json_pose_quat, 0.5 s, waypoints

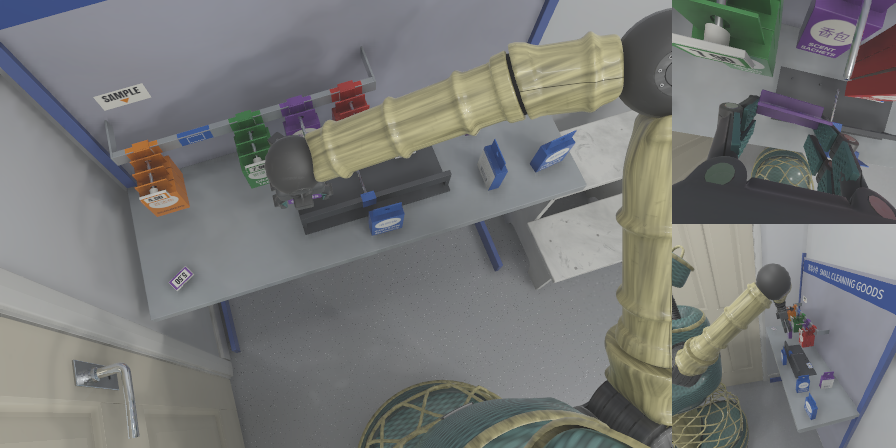R 674 72 187, 25 -5 -97, -23 -97 -1, 69. Camera 257 143 1115, 33 -10 -94, -43 -90 -5
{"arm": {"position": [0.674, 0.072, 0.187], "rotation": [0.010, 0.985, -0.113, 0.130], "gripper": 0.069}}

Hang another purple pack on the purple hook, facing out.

{"arm": {"position": [0.683, 0.036, 0.199], "rotation": [0.009, 0.988, -0.076, 0.131], "gripper": 0.067}}
